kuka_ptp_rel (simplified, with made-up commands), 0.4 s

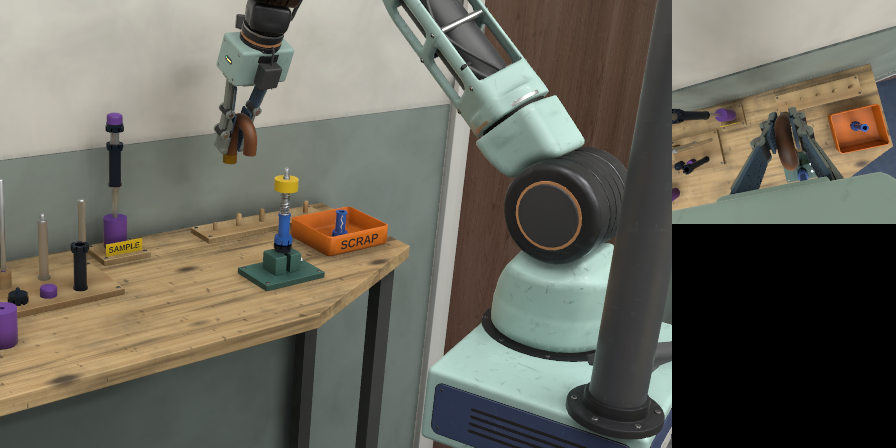R joints 6 44 -32 73 32 49 -22, 668 -285 182, 35 -14 -93, -36 -93 0, 20. Torso joints 260. Camera -251 1000 624, 46 -82 -34, -86 -51 7

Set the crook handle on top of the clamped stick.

PTP_REL {A1 -6.22, A2 -11.44, A3 -5.21, A4 10.88, A5 -4.32, A6 3.89, A7 0.54}
GRIP(0.0)
